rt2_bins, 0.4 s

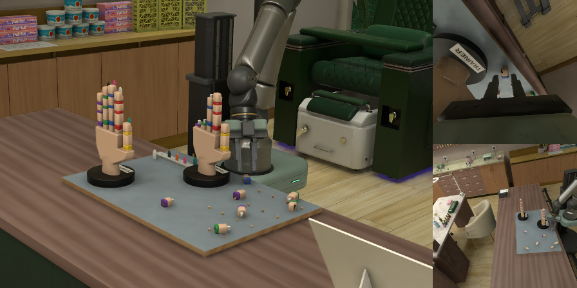R 289 -270 56, 32 -20 -93, 53 85 0, 27. Base. Camera 1485 -1541 670, -68 66 -30, 69 72 3

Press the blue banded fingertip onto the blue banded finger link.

0 128 128 125 128 129 126 192 128 128 128
